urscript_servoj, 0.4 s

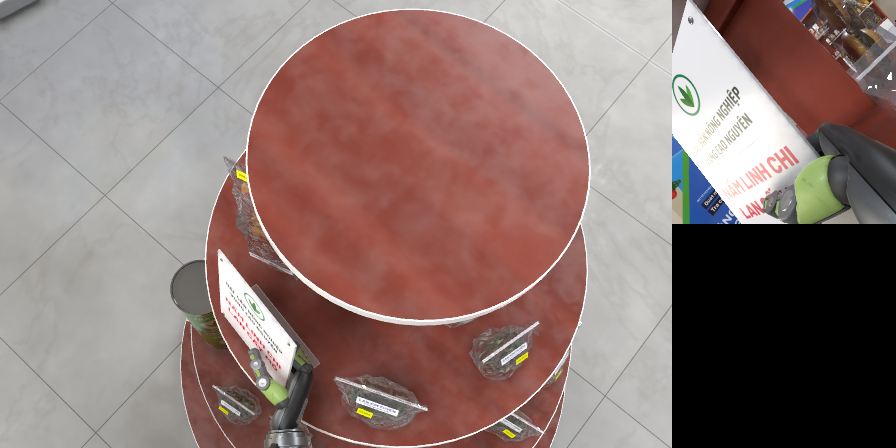R joints 138 147 74 113 116 42 -142, 372 -476 1128, 80 59 0, 59 -80 2, 19, tips 16 32 113, 25 67 113, 6 67 114, -11 68 111, -27 70 99. Torso joints 772. Camera 143 -573 2289, 34 -2 -94, -7 -100 0
servoj([2.4161, 2.5601, 1.2833, 1.9695, 2.0268, 0.7306, -2.4808])
rq_move(197)
set_thumb([0.016, 0.032, 0.113])
set_index([0.025, 0.067, 0.113])
set_middle([0.006, 0.067, 0.114])
set_ring([-0.011, 0.068, 0.111])
set_little([-0.027, 0.070, 0.099])
set_torso([0.772])

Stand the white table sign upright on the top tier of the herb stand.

servoj([2.4115, 2.5645, 1.2794, 1.9855, 2.0179, 0.7199, -2.4701])
rq_move(239)
set_thumb([0.016, 0.040, 0.114])
set_index([0.025, 0.062, 0.112])
set_middle([0.006, 0.060, 0.115])
set_ring([-0.011, 0.061, 0.111])
set_little([-0.027, 0.065, 0.099])
